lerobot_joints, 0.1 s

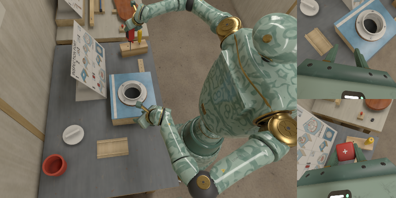R joints 55 74 -52 103 80 -107 -63, 475 -539 290, 31 -48 -82, -84 -54 0, 42. L joints 86 28 -102 107 71 -58 -123, 475 0 212, 36 -42 -83, -77 -63 -1, 50. Torso joints 421. Base. Camera 547 392 1091, -13 -48 -87, -99 14 7
{"right_j1.pos": 55.4, "right_j2.pos": 74.5, "right_j3.pos": -51.7, "right_j4.pos": 103.4, "right_j5.pos": 80.5, "right_j6.pos": -107.2, "right_j7.pos": -63.4, "right_grip.pos": 38, "left_j1.pos": 85.7, "left_j2.pos": 27.6, "left_j3.pos": -102.1, "left_j4.pos": 107.0, "left_j5.pos": 71.3, "left_j6.pos": -58.1, "left_j7.pos": -123.4, "left_grip.pos": 45, "t1.pos": 420.7, "forward.pos": 0.0, "left.pos": 0.0, "turn_left.pos": 0.0}

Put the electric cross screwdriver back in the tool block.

{"right_j1.pos": 56.5, "right_j2.pos": 72.3, "right_j3.pos": -51.7, "right_j4.pos": 96.4, "right_j5.pos": 80.2, "right_j6.pos": -110.4, "right_j7.pos": -58.8, "right_grip.pos": 27, "left_j1.pos": 85.7, "left_j2.pos": 27.7, "left_j3.pos": -102.1, "left_j4.pos": 107.0, "left_j5.pos": 71.3, "left_j6.pos": -58.0, "left_j7.pos": -123.4, "left_grip.pos": 45, "t1.pos": 420.7, "forward.pos": 0.0, "left.pos": 0.0, "turn_left.pos": 0.0}
